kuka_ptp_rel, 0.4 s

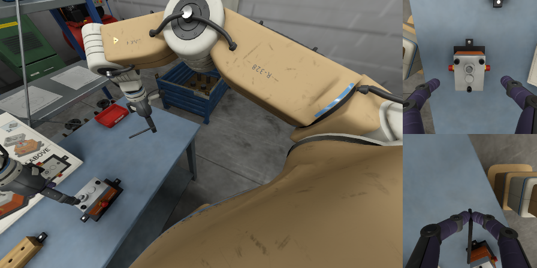R joints 109 -13 -129 50 -69 42 -24, 473 -85 193, -3 -2 -100, -100 5 3, 0, tips 0 -7 145, 0 9 146. L joints 117 24 -126 102 -61 18 14, 405 234 173, 0 0 -100, 87 50 0, 95, tips 0 57 146, 0 -55 147. Torso joints 598. Base. Head -35 52. Camera 80 -43 600, 50 -35 -79, -58 -82 0

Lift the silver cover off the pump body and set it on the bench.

R: PTP_REL {A1 -0.02, A2 -0.04, A3 -0.08, A4 -0.08, A5 0.02, A6 0.07, A7 -0.02}
L: PTP_REL {A1 -0.02, A2 -0.02, A3 -0.01, A4 -0.07, A5 0.01, A6 0.02, A7 -0.04}
L: GRIP(95.5)
SET_base({forward 0.2, left -0.3, turn_left -2.85})
